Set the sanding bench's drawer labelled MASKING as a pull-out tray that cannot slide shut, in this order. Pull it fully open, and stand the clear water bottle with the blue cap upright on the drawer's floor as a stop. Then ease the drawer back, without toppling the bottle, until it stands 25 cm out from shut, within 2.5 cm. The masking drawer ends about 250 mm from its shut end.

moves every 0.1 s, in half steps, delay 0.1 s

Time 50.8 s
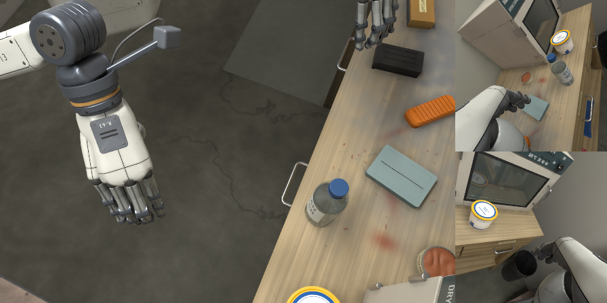C566 R472628297500600500532500405096t515488623i521606624m504606625r487607622l472604602e402608332 L554633371499600499469500595096t515512623i521394624m504394625r487393622l472396602e544632441

hold
R500504500 L500504500
R500516500e500516500 L500516500e500516500
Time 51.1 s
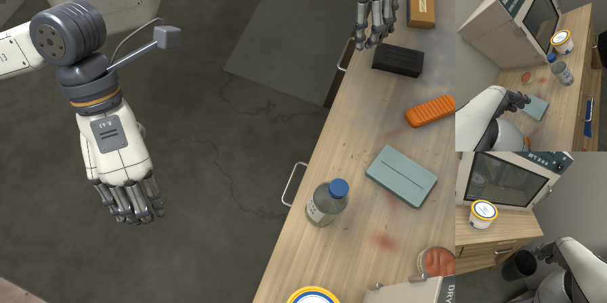C566 R472628297500600500532500405096t515488623i521606624m504606625r487607622l472604602e402608332 L554633371499600499469500595096t515512623i521394624m504394625r487393622l472396602e544632441

R500530500e500530500 L500530500e500530500
R500542500e500540500 L500542500e500542500
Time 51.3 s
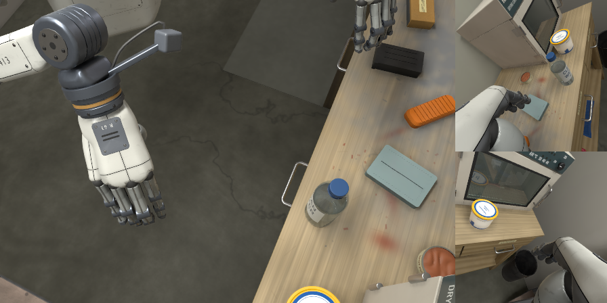C566 R472630297500600500532500405096t515488623i521606624m504606625r487607622l472604602e402609332 L554634371499600499468500595096t515512623i521394624m504394625r487393622l472396602e543633441

R500550500e499548498 L500550500e499552498
R500550500e499548498 L500550500e499552498
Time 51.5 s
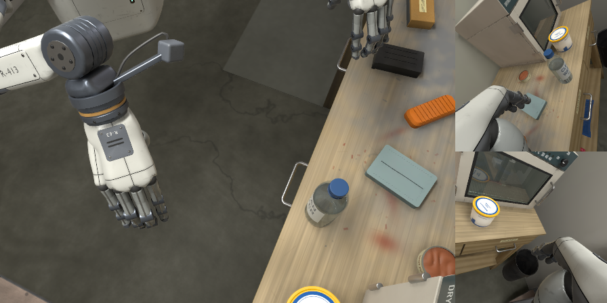C566 R472636297500600500532500405096t515488623i521606624m504606625r487607622l472604602e402614332 L554640371499600499469500595096t515512623i521394624m504394625r487393622l472396602e543638441

R500544500e500542500 L500544500e500544500
R500542500e500542500 L500542500e500542500
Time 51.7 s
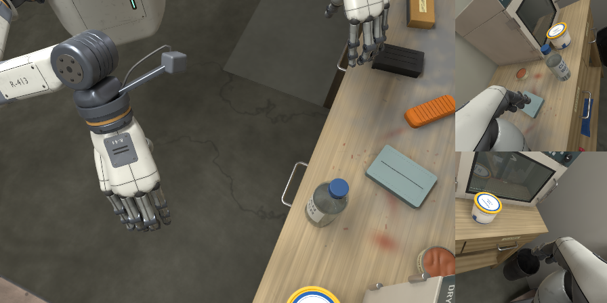C566 R472640297500600501532500405096t515488623i521606624m504606625r487607622l472604602e402619331 L554645371499600499468500595096t515512623i521394624m504394625r487393622l472396602e543644441

R500540500e500540500 L500540500e500540500
R500538500e500538500 L500540500e500538500
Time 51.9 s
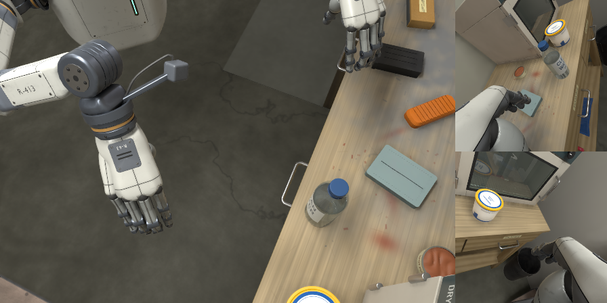C566 R472646297500600500532500405096t515488623i521606624m504606625r487607622l472604602e402624331 L554650371499600499468500595096t515512623i521394624m504394625r487393622l472396602e543648441

R500538500e500538500 L500538500e500538500
R500536500e500538500 L500536500e500536500
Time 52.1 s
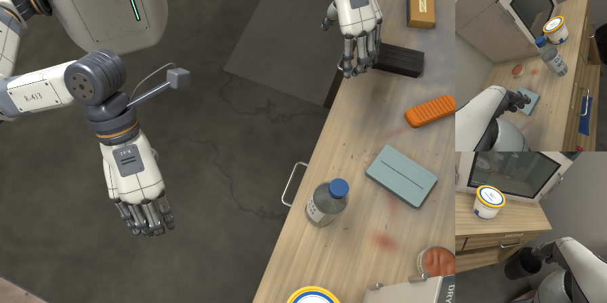C566 R472650297500600501532500405096t515488623i521606624m504606625r487607622l472604602e402628331 L554655371499600499468500595096t515512623i521394624m504394625r487393622l472396602e543653441

R500536500e500536500 L500534500e500534500
R500532500e501534502 L500532500e501532502
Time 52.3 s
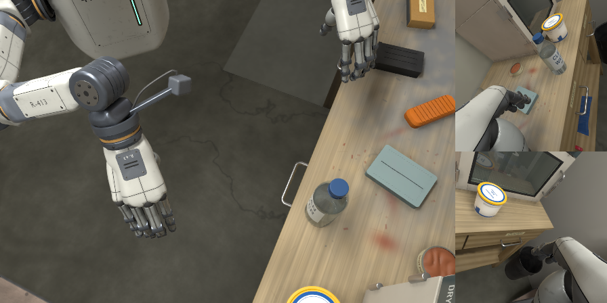C566 R472654297500600500532500405096t515488623i521606624m504606625r487607622l472604602e402632331 L554659371499600499468500595096t515512623i521394624m504394625r487393622l472396602e543657441

R500522500e504528502 L500524500e502520503
R500510500
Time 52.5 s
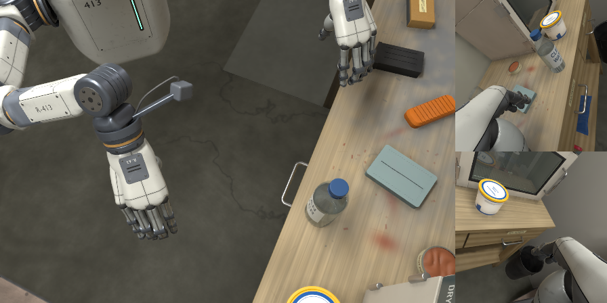C566 R472658297500600501532500405096t515488623i521606624m504606625r487607622l472604602e402636332 L554662371499600499469500595096t515512623i521394624m504394625r487393622l472396602e543660441

hold
hold
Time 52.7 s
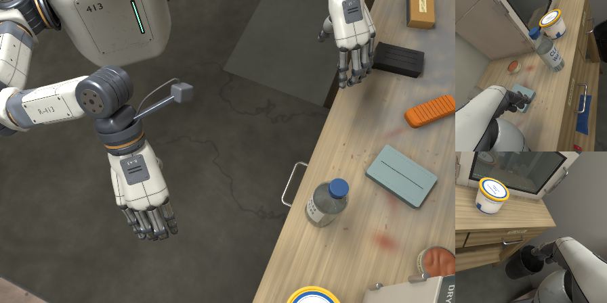C566 R472658297500600501532500405096t515488623i521606624m504606625r487607622l472604602e403638332 L554663371499600499469500595096t515512623i521394624m504394625r487393622l472396602e544661441

hold
hold
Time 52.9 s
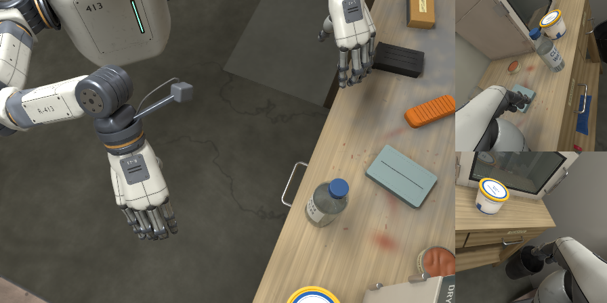C566 R472658297500600500532500405096t515488623i521606624m504606625r487607622l472604602e403638332 L554663371499600499468500595096t515512623i521394624m504394625r487393622l472396602e543661441

R505506504499498498500t500505501i500495501m500494500r500494500l500496502
R512514509498494497500t500512501i500488501m500488500r500488500l500491505
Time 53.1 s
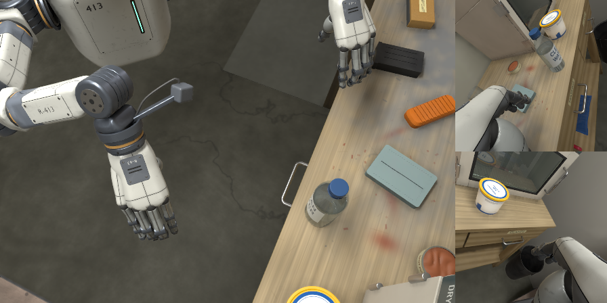C566 R472658297500600500533500405096t515488623i521605624m504606625r487606622l472604602e402638332 L554663371499600499469500595096t515512623i521394624m504394625r487393622l472396602e543661441

R523524516497490495500t500513501i500486501m500488500r500488500
R535534524495486491500t500513500i500489500m500488500r500488500l501494503
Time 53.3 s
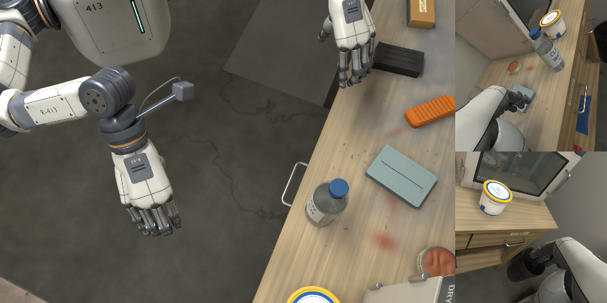C566 R473660298502600500534499406091t515494624i521599626m504600625r488600622l472600605e402639331 L554663371499600499469500595096t515512623i521394624m504394625r487393622l472396602e543661441

R547546533493482488500t500512500i500489500m500488500r500488500l501491503
R555556539489478485500t500512500i500489500m500488500r500488500l501490502
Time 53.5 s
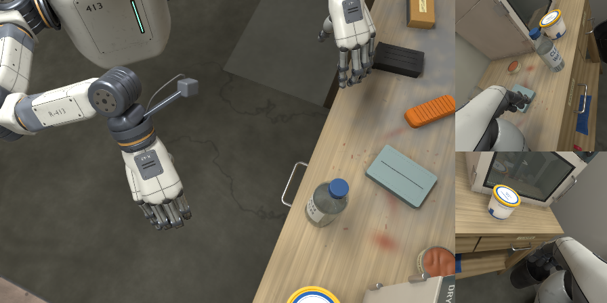C566 R478664301506600497541495409071t515504624i521589626m504591625r488591622l472595607e402642331 L554663371499600499469500595096t515512623i521394624m504394625r487393622l472396602e543661441

R560558544489476485500t500502500i500501500m500500499r500495500
R564562546491474484500t500510500i500497500m500498500r500496500l500494500
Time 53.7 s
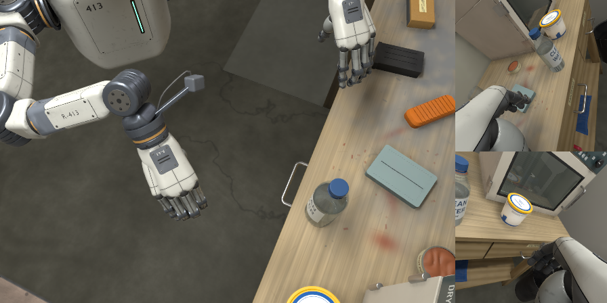C566 R485670306512599494548489413056t515511624i521582626m504583625r488583622l473587609e402647330 L554663371499600499469500595096t515512623i521394624m504394625r487393622l472396602e543661441

R564562546491474484500t500503500i500496500m500495500r500496500l499495500
R562560543491474484500t500503500i500496500m500495501e509544504
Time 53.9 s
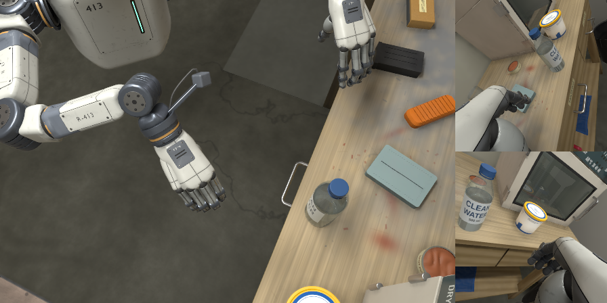C566 R492677311518598492555483418054t515514625i521583626m504584625r488582622l473583609e404652330 L554663371499600499469500595096t515512623i521394624m504394625r487393622l472396602e543661441

R563560544490474483500m500499500r500498500e513544506
R560562544490474483500t501513498i500494499m500498499
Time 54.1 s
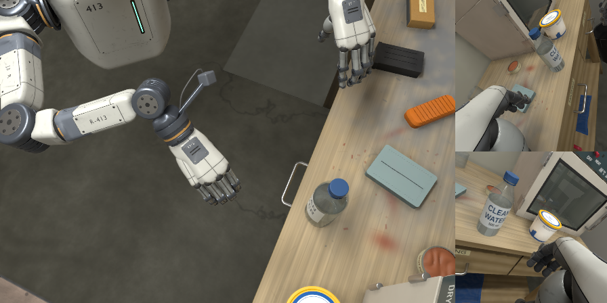C566 R499684315525596490562477425050t515515625i521580626m504580626r488579622l472581609e405657331 L554663371499600499469500595096t515512623i521394624m504394625r487393622l472396602e543661441

R559562542491476484500t500499500i500499500m500499500
R560564539489476485500t500506499i500495499m500496499
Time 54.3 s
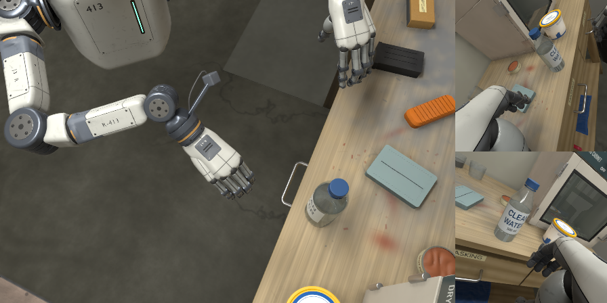C566 R506690320531594489567470432042t516521624i521577625m504580625r488579622l472581609e407663332 L554663371499600499469500595096t515512623i521394624m504394625r487393622l472396602e544661441

R558568536489476485500t499494500i500501500m500499500
R550568531492478486500t500496500i500501500
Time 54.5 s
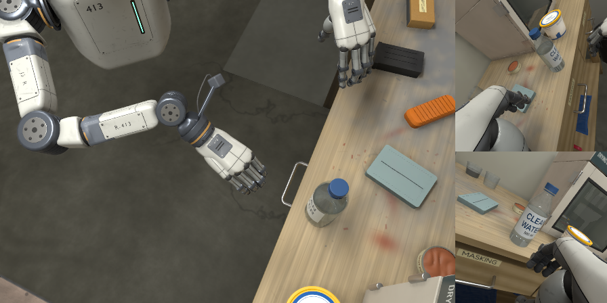C566 R513697325537592489571464440042t515520624i521576625m504578625r488579622l472581609e409668334 L554663371499600499469500595096t515512623i521394624m504394625r487393622l472396602e544661441

R547570526492480486500
R545572522492480486500e520546526
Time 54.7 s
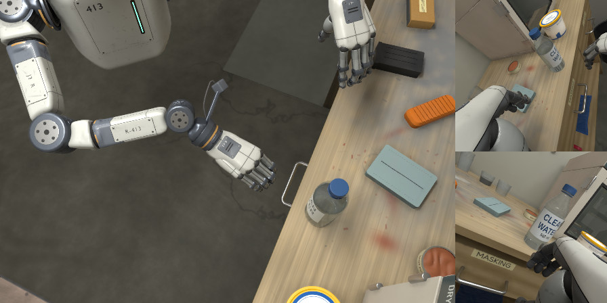C566 R519705328543590489574458447046t515517624i521578625m504578625r488579622l472581609e411674336 L554663371499600499468500595096t515512623i521394624m504394625r487393622l472396602e544661441

R544572520493482488500e522542529
R541570518494484490500e524542532
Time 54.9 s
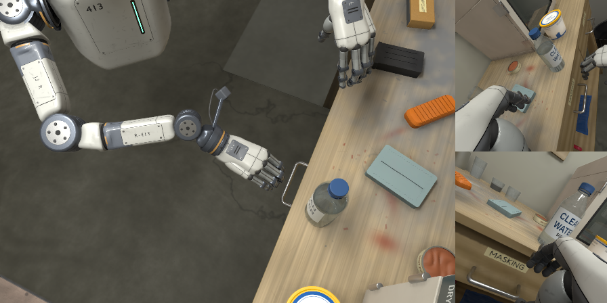C566 R523711330547588490575454452047t515516624i521578625m504578625r488579622l472581609e414679339 L554663371499600499469500595096t515512623i521394624m504394625r487393622l472396602e544661441

R535560516494486490500e522538534
R526548513495488491500
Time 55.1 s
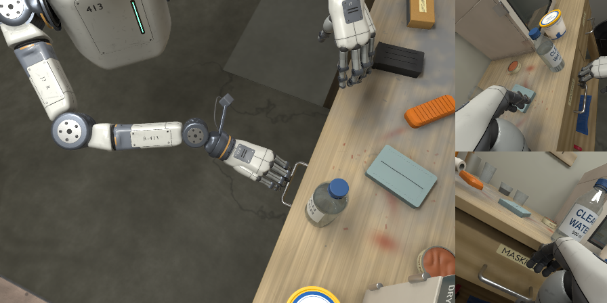C566 R528720332552585491576450459047t515515624i521578625m504578625r488579622l472581609e416684343 L554663371499600499469500595096t515512623i521394624m504394625r487393622l472396602e544661441

R517532509497492495500
R510520506498494497500
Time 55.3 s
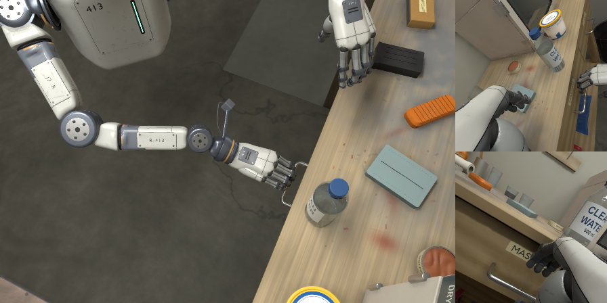C566 R531725334554584492576447464047t515515624i521578625m504578625r488579622l472581609e419687346 L554663371499600499468500595096t515512623i521394624m504394625r487393622l472396602e544661441

R506508503
hold
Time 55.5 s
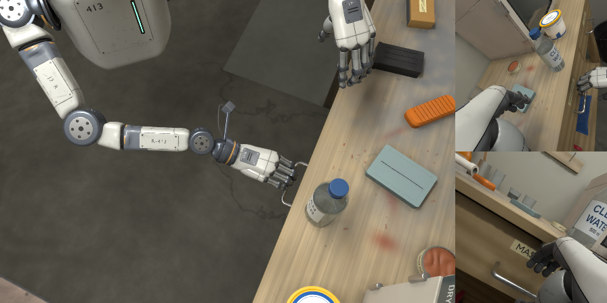C566 R532726334556583493576446465047t515515624i521578625m504578625r488579622l472581609e420688347 L554663371499600499468500595096t515512623i521394624m504394625r487393622l472396602e544661441

hold
R499500498
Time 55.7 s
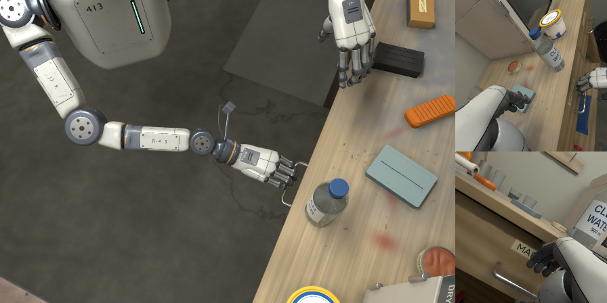C566 R532726334556583492576446465047t515515624i521578625m504578625r488579622l472581609e420689348 L554663371499600499469500595096t515512623i521394624m504394625r487393622l472396602e544661441

hold
hold
hold
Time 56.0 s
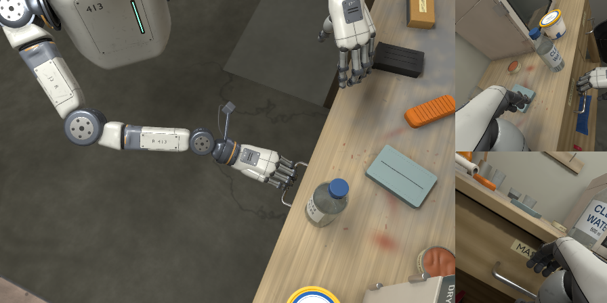C566 R532726334556583492576446465047t515515624i521578625m504578625r488579622l472581609e420689348 L554663371499600499469500595096t515512623i521394624m504394625r487393622l472396602e544661441

R499500498
hold
hold
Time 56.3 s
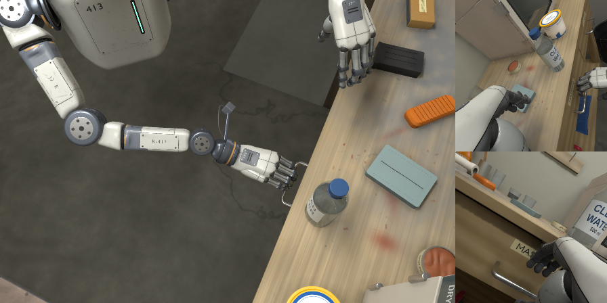C566 R532726334556583492576446465047t515515624i521578625m504578625r488579622l472581609e420689348 L554663371499600499469500595096t515512623i521394624m504394625r487393622l472396602e544661441

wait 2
Re503482489
R502500499e507468484
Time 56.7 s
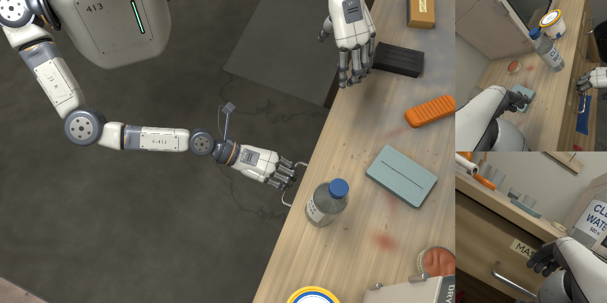C566 R532726334556583492576446465047t515515624i521578625m504578625r488579622l472581609e420688348 L554663371499600499469500595096t515512623i521394624m504394625r487393622l472396602e544661441

Re509466483
Re508468486
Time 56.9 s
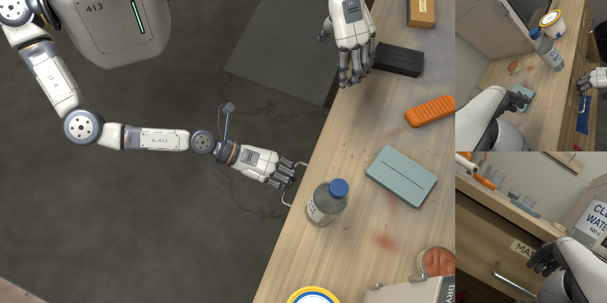C566 R532726334556583492576446465047t515515624i521578625m504578625r488579622l472581609e421685346 L554663371499600499468500595096t515512623i521394624m504394625r487393622l472396602e543661441

Re509468488
R500498500e510466489
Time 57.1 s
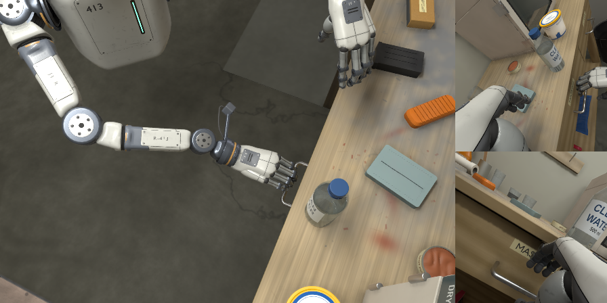C566 R532726334555583492576446465047t515515624i521578625m504578625r488579622l472581609e421682344 L554663371499600499469500595096t515512623i521394624m504394625r487393622l472396602e544661441

Re513464490
Rt500502500i500498500m500498500r500497500l500497500e515464494
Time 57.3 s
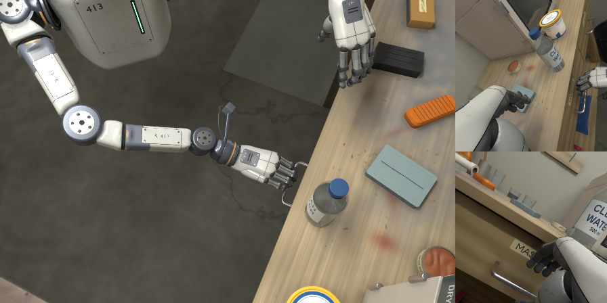C566 R532726334555583492577446465047t515515624i521578625m504578625r488579622l472581609e423678343 L554663371499600499469500595096t515512623i521394624m504394625r487393622l472396602e544661441

R503504498t500505500i500495500m500496500r500495500l500494500
R506510494500502500500m500496500r500495500
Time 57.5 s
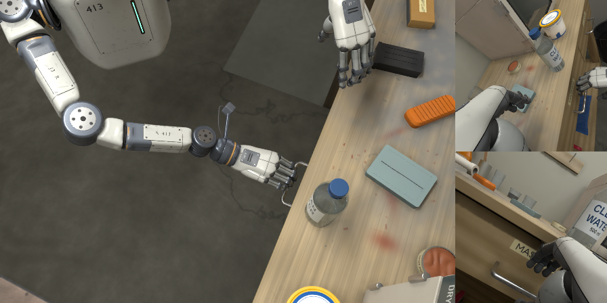C566 R532726334555583493577446466047t515516624i521578625m504578625r488578622l472580609e424674342 L554663371499600499469500595096t515512623i521394624m504394625r487393622l472396602e544661441

R511520491t500504500i500495500m500496500r500495500l501494500
R517526485t500503500i500495500m500496500r500495500l501494500
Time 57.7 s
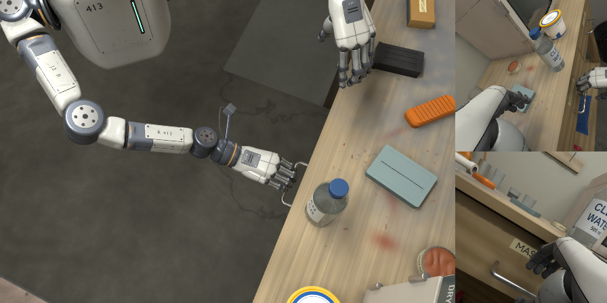C566 R532727334555583492577446465042t515518624i521575625m504575625r488575622l472576609e425675343 L554663371499600499468500595096t515512623i521394624m504394625r487393622l472396602e543661441

R521532485499500498500t500503500i500495500m500496500r500495500l500495500
R523532491t500503500i500495500m500496500r500495500l500495500
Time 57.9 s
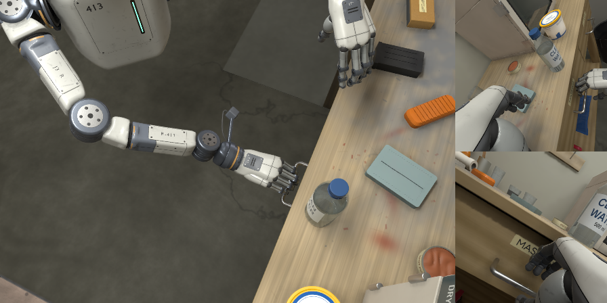C566 R534729332555583492576446465037t515520624i521572625m504573625r488572622l472573609e427678346 L554663371499600499469500595096t515512623i521394624m504394625r487393622l472396602e543661441

R519528496t500504500i500495500m500496500r500495500l500495500
R512520497t500504500i500495500m500496500r500495500l500495500
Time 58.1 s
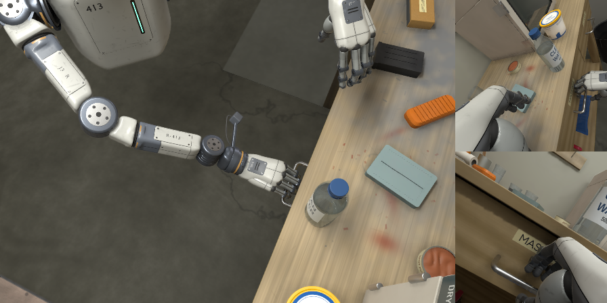C566 R537734331556583492576445465031t515523624i521568625m504570625r488568622l472569609e430683351 L554663371499600499469500595096t515512623i521394624m504394625r487393622l472396602e543661441

R506512499t500504500i500495500m500497501r500495500l500495500
Rt500504500i500495500m500497501r500495500l500495500
